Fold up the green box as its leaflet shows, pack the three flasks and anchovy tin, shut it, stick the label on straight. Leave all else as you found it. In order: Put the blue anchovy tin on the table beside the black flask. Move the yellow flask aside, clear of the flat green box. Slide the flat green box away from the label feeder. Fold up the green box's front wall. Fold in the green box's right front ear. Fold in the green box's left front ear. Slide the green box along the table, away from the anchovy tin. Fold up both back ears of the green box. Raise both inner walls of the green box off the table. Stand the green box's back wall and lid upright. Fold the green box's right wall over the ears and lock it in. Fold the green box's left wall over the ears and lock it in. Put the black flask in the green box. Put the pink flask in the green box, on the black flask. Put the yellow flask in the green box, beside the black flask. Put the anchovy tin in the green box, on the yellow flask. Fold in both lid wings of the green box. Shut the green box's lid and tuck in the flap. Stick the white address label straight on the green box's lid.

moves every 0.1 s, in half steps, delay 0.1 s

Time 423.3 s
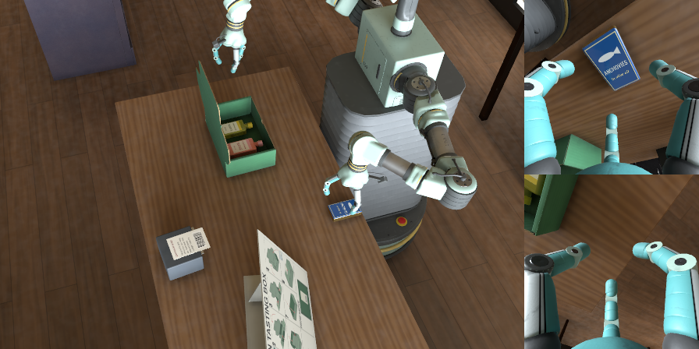C553 R473859653487598487466508594061t500462647i533519647m467519647e518795721 L570879517490599497530500405101t500559647i551471647m449471647e638824487

L500568506
L500556504
L502542502
L502526502
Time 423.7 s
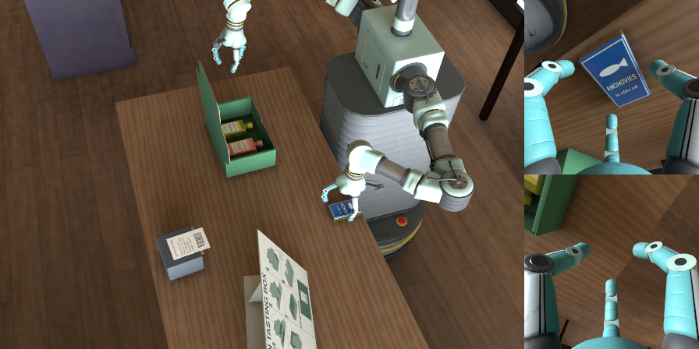C553 R473859653487598487466508594061t500462647i533519647m467519647e518795721 L569889518490599497530500405101t500559647i551471647m449471647e637827487

hold
hold
hold
Lt500496500i496502500m504502500
Lt500488500i489506500m510506500
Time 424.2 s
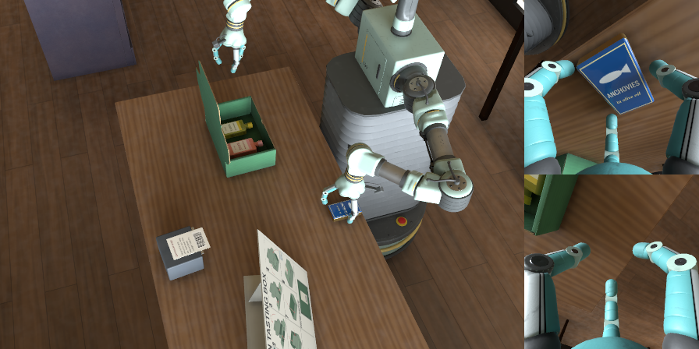C553 R473859653487598487466508594061t500462647i533519647m467519647e518795721 L569891518490599497530500405101t500559647i551471646m449471647e637827487

Lm510506500
Li489506500m510506500
Lt500507500i499500500m501500500
Lt500501499i493504499m507504499
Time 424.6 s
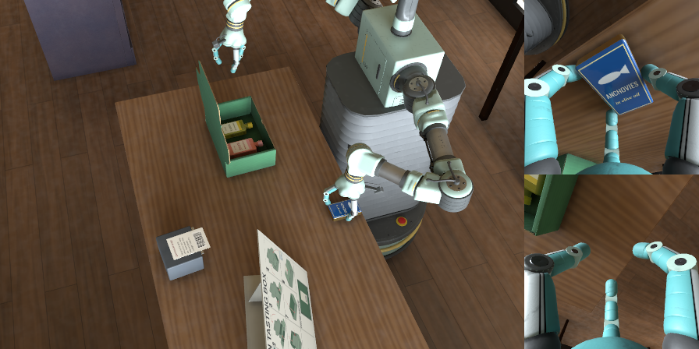C553 R473859653487598487466508594061t500462647i533519647m467519647e518795721 L569891518490599497530500405079t500549647i540477646m459476647e637827487

Lt500486498i479512495m521512495
Lt500473495i469518490m531518490
Li475516491m525515491
Lt500470493i482517492m518517492
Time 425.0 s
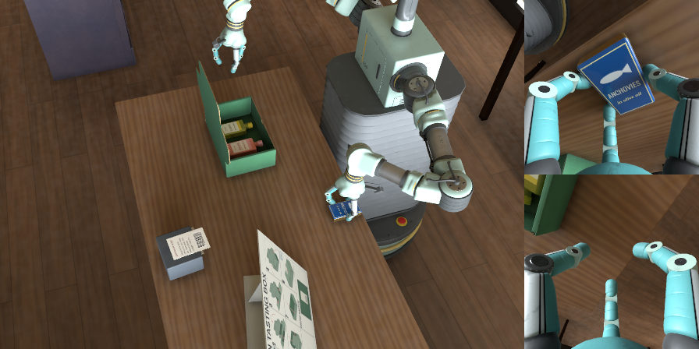C553 R473859653487598487466508594061t500462647i533519647m467519647e518795721 L569891518490599497530500405057t500549647i523481643m477481644e637827487

Lt500476495i496515498m504514498
Lt500480497i504513500m496512501
Lt500484498i509511502m491510502
Lt500487498i509508501m490507501
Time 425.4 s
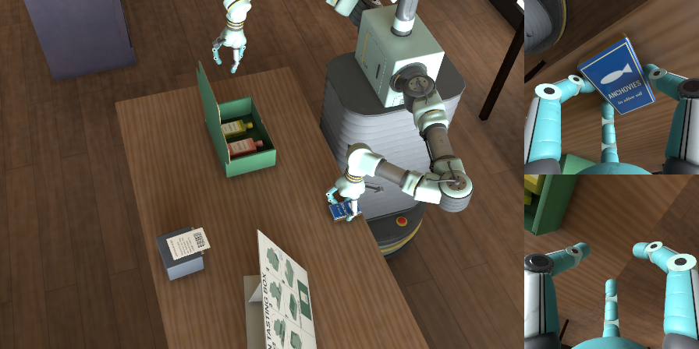C553 R473859653487598487466508594061t500462647i533519647m467519647e518795721 L569891518490599496530500405054t500549647i520481644m480481644e637827487

Lt500489499i510506501m490505501
Lt500491499i508504501m491504501
Lt500489499i505506500m495506500
L500478502t500482498i499510499m500510499
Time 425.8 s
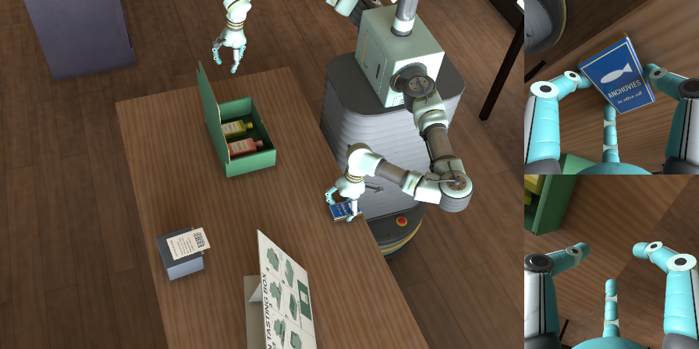C553 R473859653487598487466508594061t500462647i533519647m467519647e518795721 L569891518490599496530500405063t500550647i528481646m472480646e637827487

L498444504t500477495i492515495m509515495
L493406510t500475495i490517495m511517495
L489380513t500478496i492516495m509516495
L480374523t500479496i494515496m506515496
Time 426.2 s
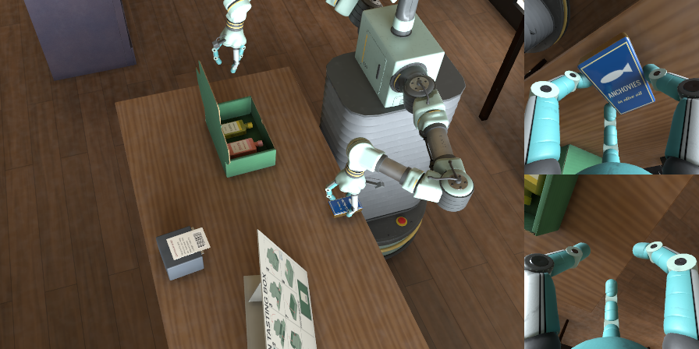C553 R473859653487598487466508594061t500462647i533519647m467519647e518795721 L569883519490599497530500405061t500549647i527482645m473481645e637826487

L469384536t500480497i496514497m504514497
L452406553t500481497i497513498m502514498
L437432569i498513498e373480507
L420458584t500480497i497514497m503514497e352480515
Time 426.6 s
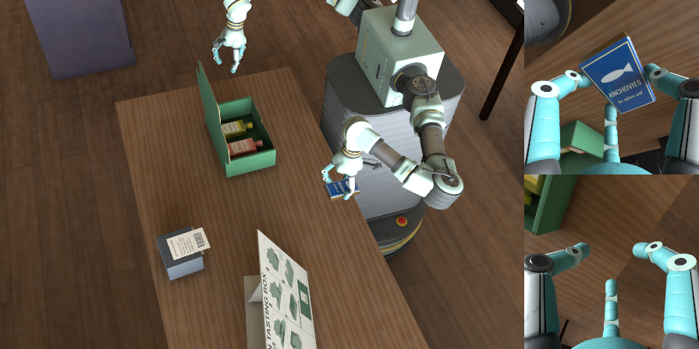C553 R473859653487598487466508594061t500462647i533519647m467519647e518795721 L563866524490599497530500405061t500550647i527482646m472482646e628823486

L409476595e340488526
L400488603500498500500e333492540
L398494607e334498552
L396498607
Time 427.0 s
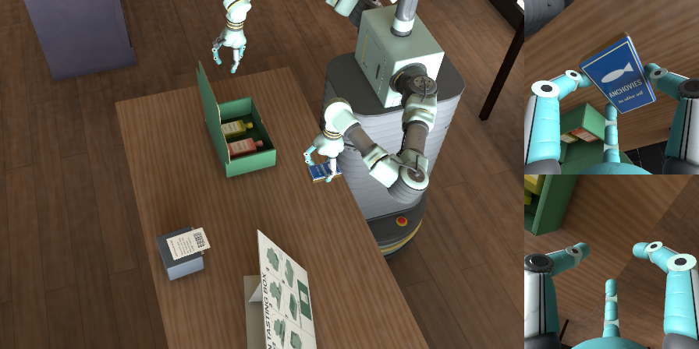C553 R473859653487598487466508594061t500462647i533519647m467519647e518795721 L547862540490599496531500405061t500551647i527483646m472482646e597820491

L396498609
L396498607
L396498609
L396496607t500478497i496514497
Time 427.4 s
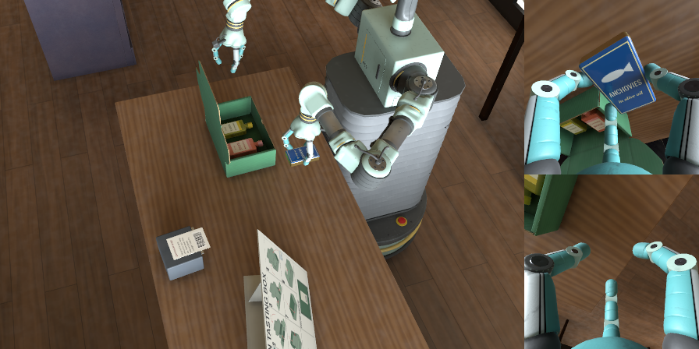C553 R473859653487598487466508594061t500462647i533519647m467519647e518795721 L532862555491599496531500405061t500551647i527483646m472482646e580820500

L396496607
L396496607500498502500
L398496607
L398496607t500478496i496515496m504515496
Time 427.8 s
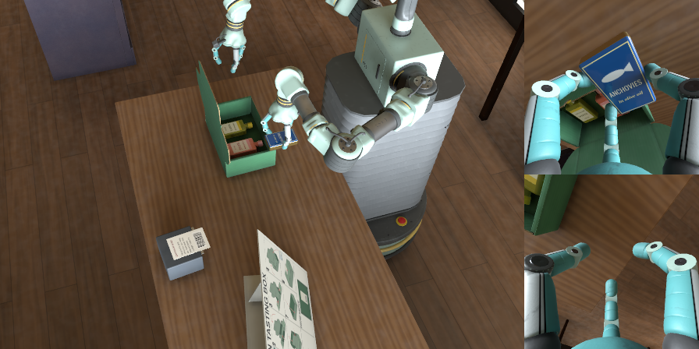C553 R473859653487598487466508594061t500462647i533519647m467519647e518795721 L515862571491599496531499405061t500551647i527483646m472483646e561819515

L398498605t500477496
L396498605
L396498605i496515496m505515496
L396496605500498502500
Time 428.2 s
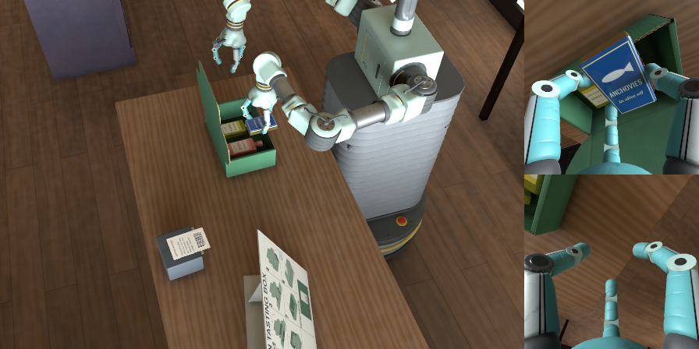C553 R473859653487598487466508594061t500462647i533519647m467519647e518795721 L496863590491599496532499405061t500551647i527483645m472483645e545817538

L398496605
L415496588
L448496556
L476496524
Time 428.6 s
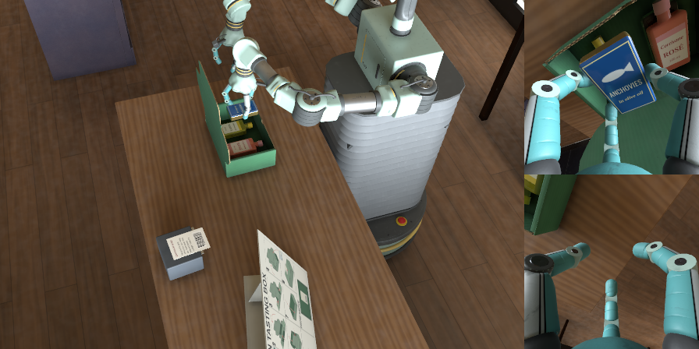C553 R473859653487598487466508594061t500462647i533519647m467519647e518795721 L483863604491599496533499405061t500551647i527483645m472483645e539815555

hold
hold
hold
L494522500
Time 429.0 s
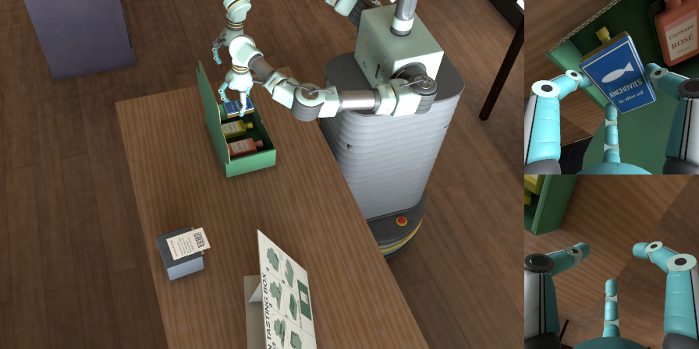C553 R473859653487598487466508594061t500462647i533519647m467519647e518795721 L481862606490599496533499405061t500551647i527483645m472483645e538815560

L484548497
L482572495
L484578495
L490576495
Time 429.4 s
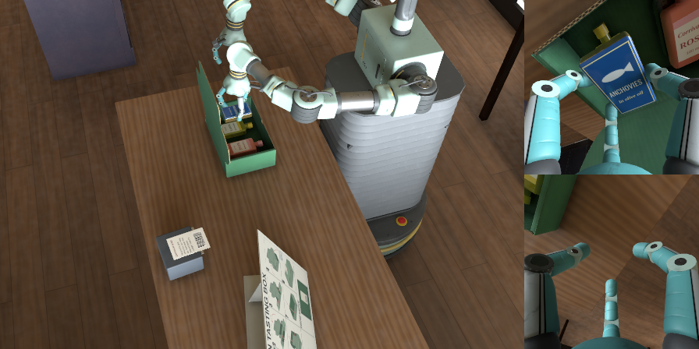C553 R473859653487598487466508594061t500462647i533519647m467519647e518795721 L478872605490599496533499405061t500551647i527483645m472483645e537821562

L496570498
L500560498
L502548498
L502530498
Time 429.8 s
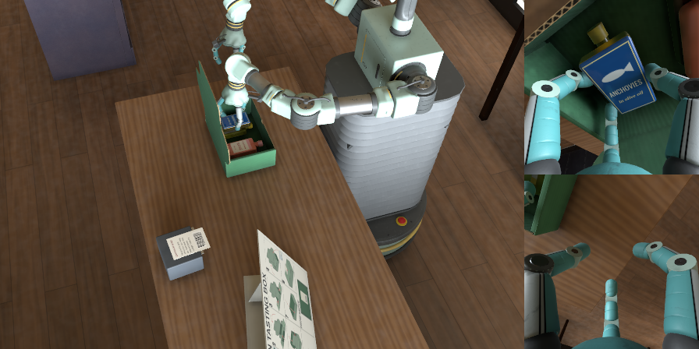C553 R473859653487598487466508594061t500462647i533519647m467519647e518795721 L477881605490599496532500405061t500551647i527483645m472483645e537826562

hold
hold
hold
hold
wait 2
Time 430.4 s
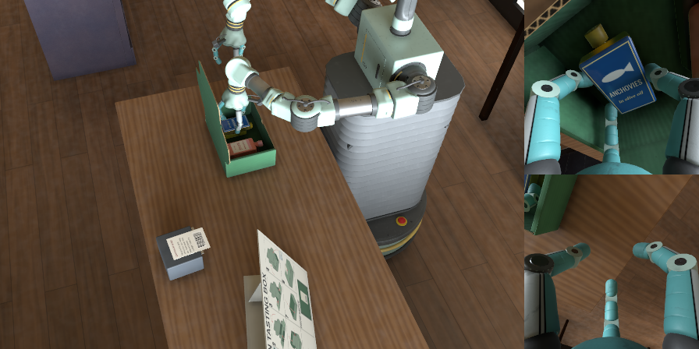C553 R473859653487598487466508594061t500462647i533519647m467519647e518795721 L477884605490599496533499405061t500551647i527483645m472483645e537829562

L504496496
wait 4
Lt500482498i494508498m506507498
Lt500494499i499504499m501504499
Lt500501500i501500500m499500500
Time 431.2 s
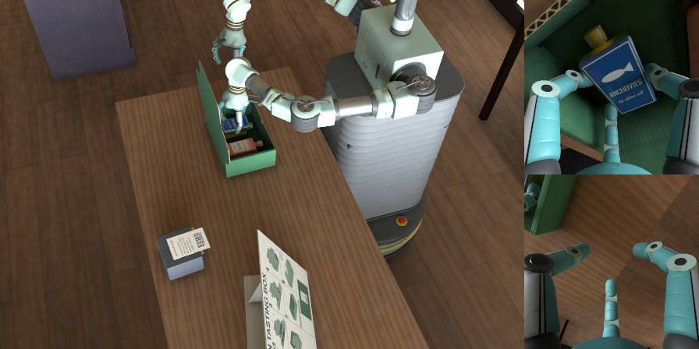C553 R473859653487598487466508594061t500462647i533519647m467519647e518795721 L477884605490599496533500405061t500551647i527483645m472483645e537829562

Lt500503500i502500500m498500500
Lt500503500i503499500m497499500
Lt500503500i504498500m496498500
Lt500508500i517492501m483492501
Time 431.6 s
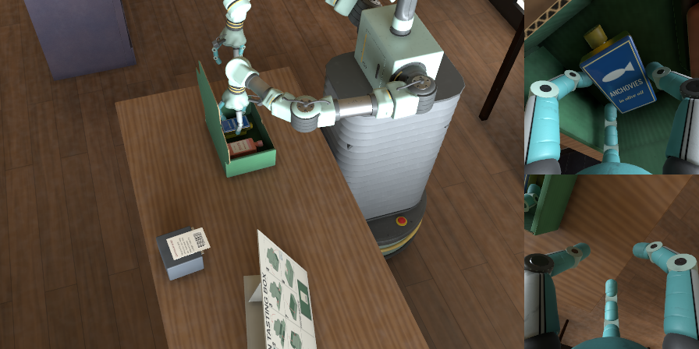C553 R473859653487598487466508594061t500462647i533519647m467519647e518795721 L477884605490599496533499405066t500554647i528482646m471481646e537829562

Lt500506500
Lt500502500
Lt500496500
Lt500494500
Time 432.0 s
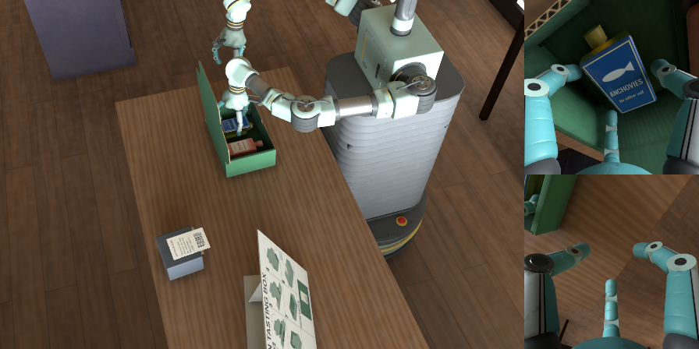C553 R473859653487598487466508594061t500462647i533519647m467519647e518795721 L477884605490599496533499405092t500561647i543475647m456474647e537829562

Lt500494500
Li501500500
hold
hold
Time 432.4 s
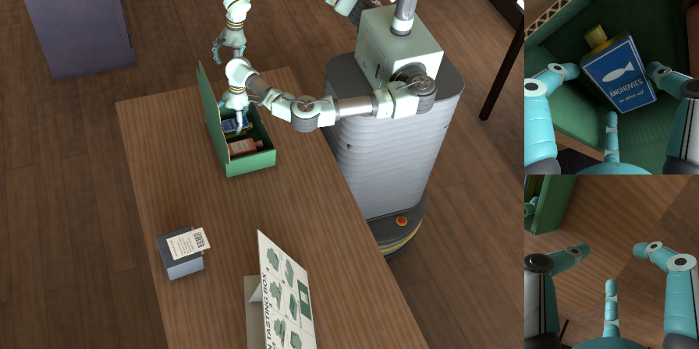C553 R473859653487598487466508594061t500462647i533519647m467519647e518795721 L477884605490599496533499405090t500554647i545474647m454474647e537829562

hold
R502496498498498502500t500506500i495498500m505497500 L506466500t500492500i493504500m507504500
R500494496496494504500 L508434501t500489500i490506500m510506500
R498494496494492506500i495497500m505497500 L514404501500502500500t500488500i490506500m510506500
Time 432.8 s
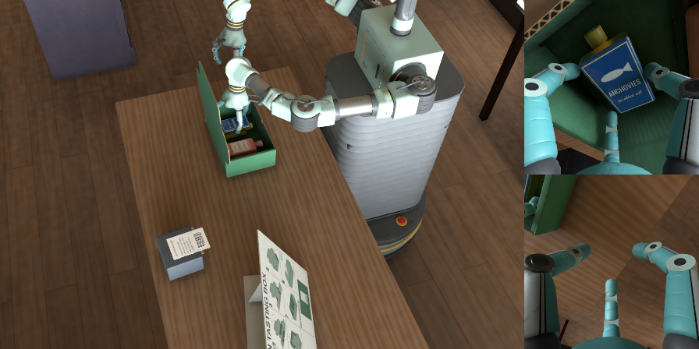C553 R473859653486598486466509593054t500466647i530518647m470517647e518795721 L477881605490599496533500405079t500548647i541477647m459476647e537827562

R498494494493490508500t500503499i496498499m504498499 L520398499500506500500t500488500i490506500m510506500
R498494494493490508500t500510497i488492496m513493496 L524406496502512502500t500488500i490506500m510506500e505450482
R498494494493490508500t500504499i496498499m505498499 L525420488502522502500t500493498i491505498m509505498e506460476
R498494494494490506500t500499501i501500501m499501501 L524442478502530504500t500481493i476514490m524514490
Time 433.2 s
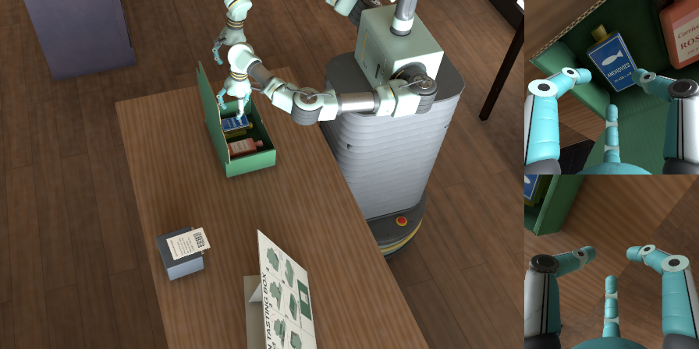C553 R472858652484597482461510591038t500472645i523513645m477513645e519796723 L480868605489599497529500404055t500535647i531482647m469482647e538819560

R498494494494490506500i505503502m494503502 L520462467500540506500t500499500i498501500m501501500
R498494494494490506500 L519478463500546506500t500489498i488507496m512507496
R498494494493488508500 L517488459499550508500t500506504i509494505m491495505
R498494496493490508500 L515490457499550508500t500504502
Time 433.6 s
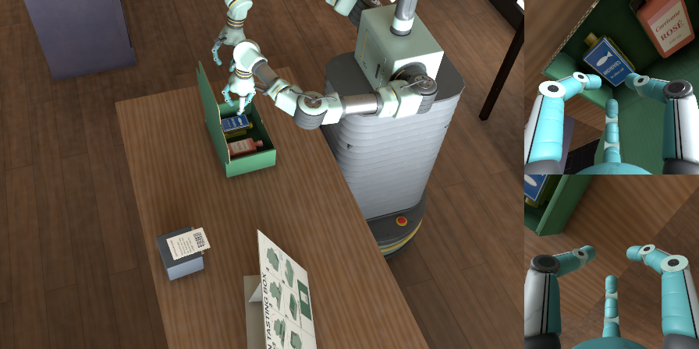C553 R472858651482596478456512589045t500469647i526515646m474515647e519797724 L482862600486599499508500400030t500526644i519489643m481489643e540816553

R498494496493490508500 L515492457499550508500
R498494494493490508500 L517492457497550508500
R498494494494490506500 L517492457497552510500
R498494494494488506500 L515492457497552510500i501500500
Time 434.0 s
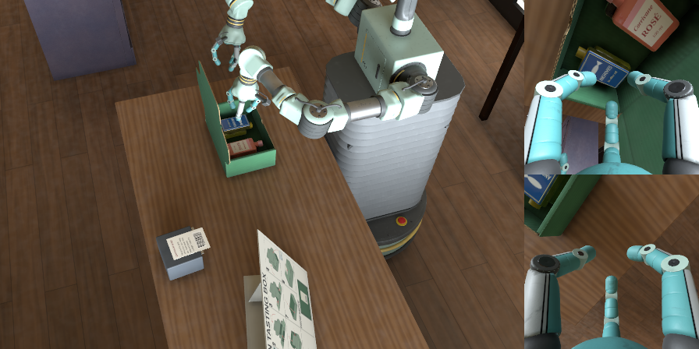C553 R471857650480594473450514586046t500469647i527515646m473515647e520799726 L484861594482598503481499402046t500531647i526484647m473485647e543815543

R498494496494488506500 L515492457497552512500
R498494494493490508500 L515492457495550512500
R498494494493490508500 L515492459495550512500
R500494494493490508500 L517492457495550512500
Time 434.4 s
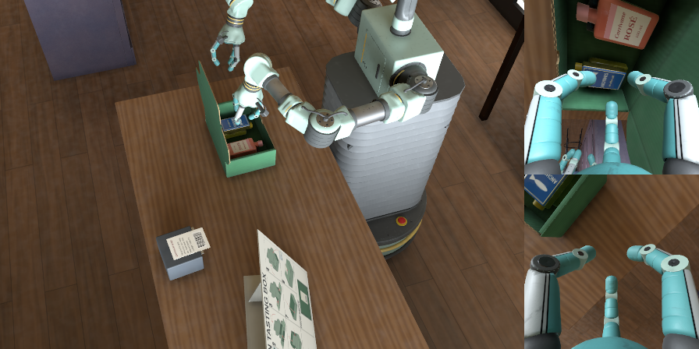C553 R470857649478592468445515582046t500469647i527515646m473515647e520800728 L486860588477597507455496411046t500531647i527484647m473485647e547815534

R498494496494490506500 L515492457495550512500
R498494496494490506500 L515492457493550514500
R498494494494490506500 L515492457493550514500
R498494494493490508500 L515492459493550516500
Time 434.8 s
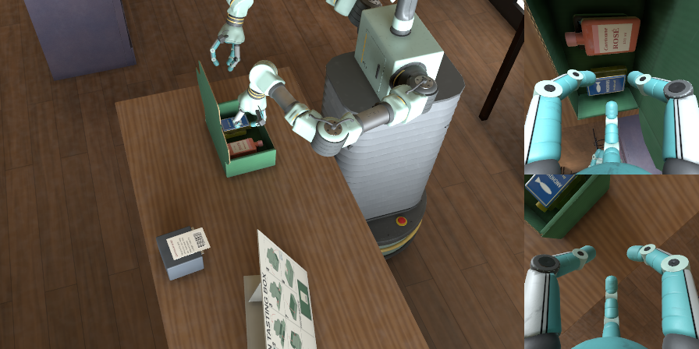C553 R469856649477590464439516578046t500469647i527515646m473515647e521802730 L488859581473596511430488429046t500531647i527484647m473485647e553815525

R498494494493490508500 L515492457493548516500
R498494494493490508500 L517492457491548515500
R498494494494488506500 L517492457491548515500
R498494496494490506500 L515492457489548515500
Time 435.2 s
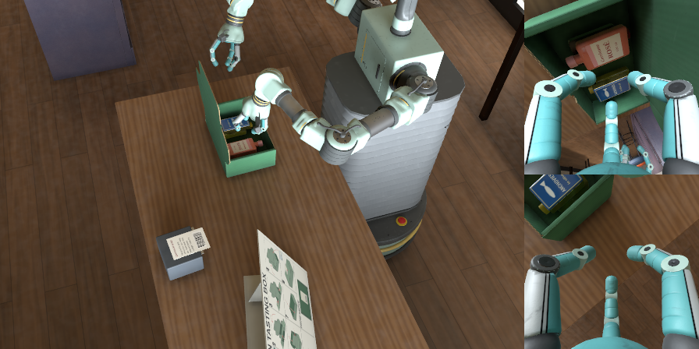C553 R469856648476588460435516574046t500469647i527515646m473515647e521803731 L490858575469594514417480448046t500531647i527484647m473485647e557816519

R496492496493490508500 L515494459489548517500
R498494496493490508500 L515494459489548517500
R498494494493490508500 L515492459489548517500
R498494494494488506500 L515492457489548517500
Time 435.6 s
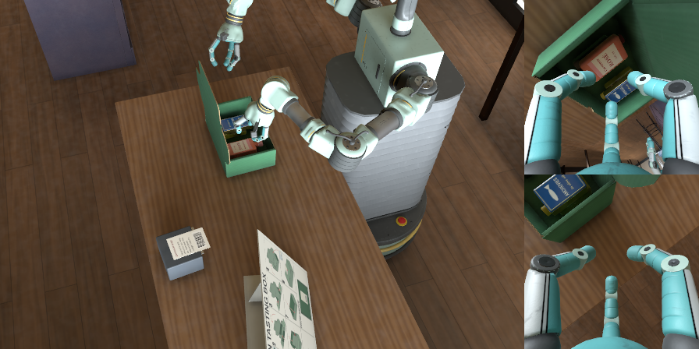C553 R468855647475586455430516570046t500469647i527515646m473515647e522805732 L492857569464592517409470472046t500531647i527484647m473485647e564816513

R498494494494490506500 L515492457489546517500
R498494496494490506500 L515492457487546519500
R498494496493490508500 L515494459487546519500
R498494496493490508500 L515492459486546521500
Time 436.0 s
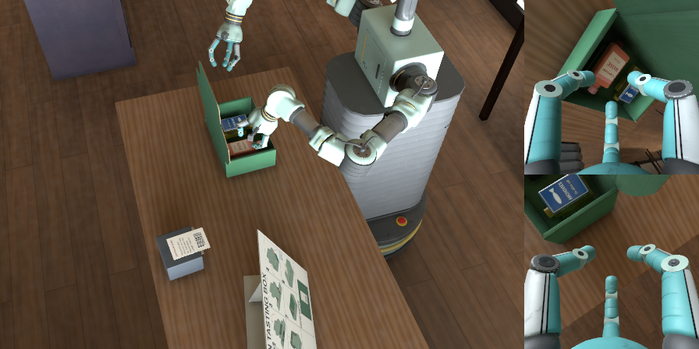C553 R467855646475583450425517564046t500469647i527515646m473515647e522806733 L494856561460589521409459501046t500531647i527484647m473485647e572817505

R498494496493490508500 L515494459486546521500
R496494496494490506500 L515492457484546521500
R496494494494488506500 L515492457484546521500
R496494494494490506500 L515492459484544521500
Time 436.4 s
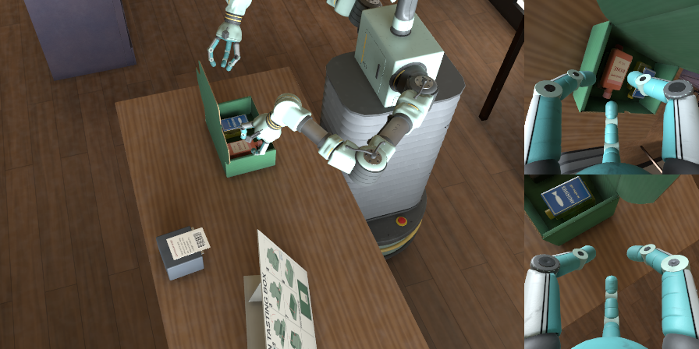C553 R466854645476581446421516560046t500469647i527515646m473515647e523808734 L496855555456586525418450527046t500531647i527484647m473485647e579818501

R494496496493490508500 L515492459484544521500
R492496495493490508500 L515492459482544523500
R490496495493490508500 L515492459482544523500
R488494495493490508500 L515492459482544523500
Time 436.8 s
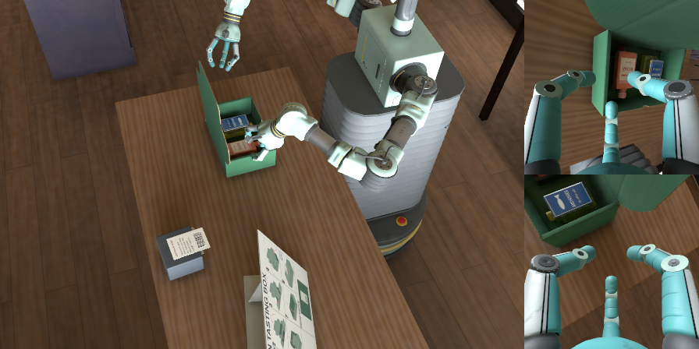C553 R465854644476578442418515555046t500469647i527515646m473515647e522810735 L498855548453583528433445550046t500531647i527484647m473485647e585819497

R488496495494490506500 L515492459482542525500
R488496495494492506500 L515492459480542525500
R488496495493492508500 L515494459480542525500
R486494493493492508500 L515494459480542525500
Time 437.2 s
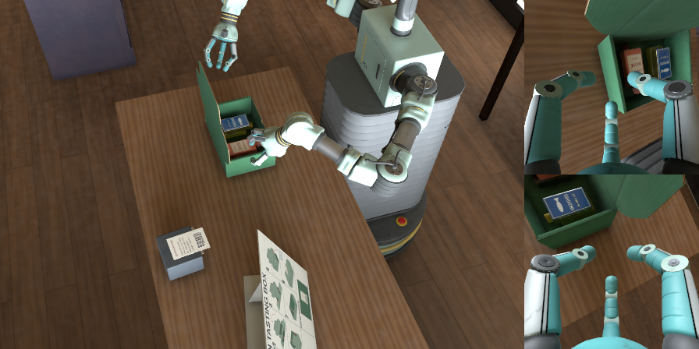C553 R463853643476575439415514550046t500469647i527515646m473515647e522811734 L499854543449580531451443567046t500531647i527484647m473485647e591820494

R482496495495492508500 L515494459480540525500
R478498494495492508500 L511492461480540527500
R474498494495492508500 L507492460478540526500
R475498492493492508500 L499494464478538526500
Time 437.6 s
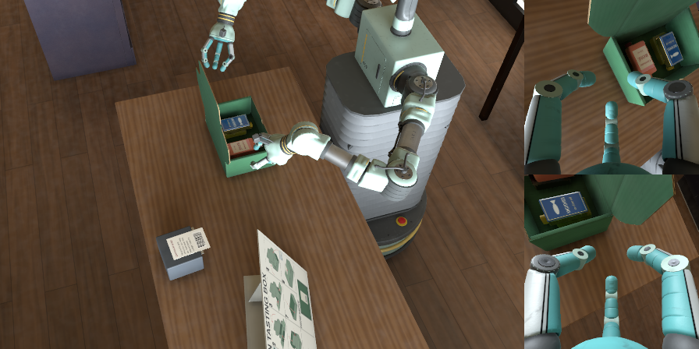C553 R459853642476572435412512546046t500469647i527515646m473515647e521813733 L501853536445576535479447582046t500531647i527484647m473485647e598821491

R475496492493492508500 L490496467476538526500
R474496494493492508500 L478496472476538528500
R474498494495494508500 L468496474476536528500
R472498494495494508500 L460498477476536528500
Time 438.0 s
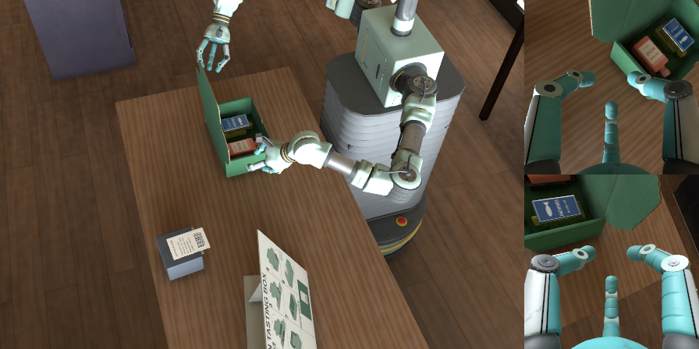C553 R456853641476569432410510542046t500469647i527515646m473515647e520815732 L499853531442573536501456590046t500531647i527484647m473485647e600822491

R468498494495494508500 L458500477474536528500
R466498493495494508500 L455500479474536530500
R464498493496494506500 L455498479474536530500
R464498493495494508500 L455498479476536530500
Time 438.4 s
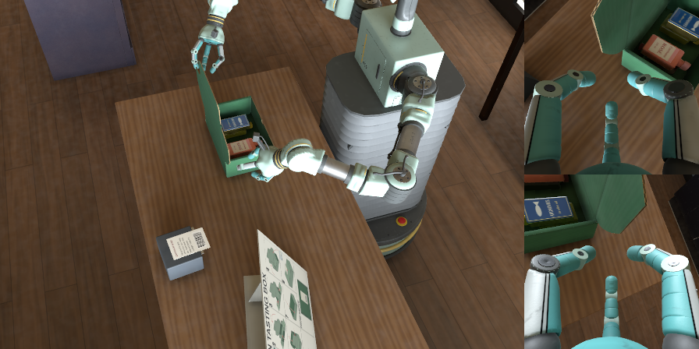C553 R450853640476567430408508539046t500469647i527515646m473515647e518817729 L492853528439569539524470592046t500531647i527484647m473485647e597824492

R464498493495494508500 L456498477476536528500
R464498493493494508500 L456498477476536528500
R466498493493494508500 L457498479476534528500
R476498494 L471498486482524521500
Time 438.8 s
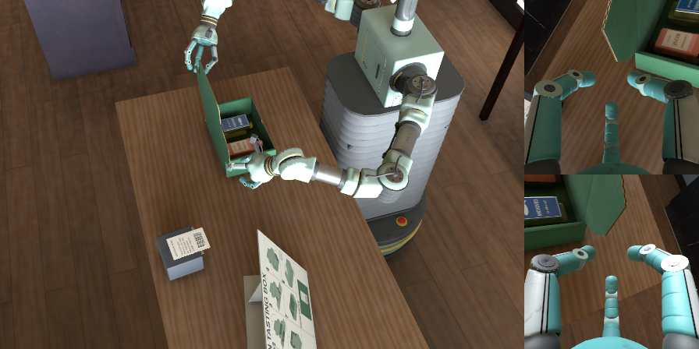C553 R444853638476564427407505535046t500469647i527515646m473515647e515819725 L484853524436564542545487588046t500531647i527484647m473485647e592826493

R488498497 L484498493489514513500
hold
hold
hold
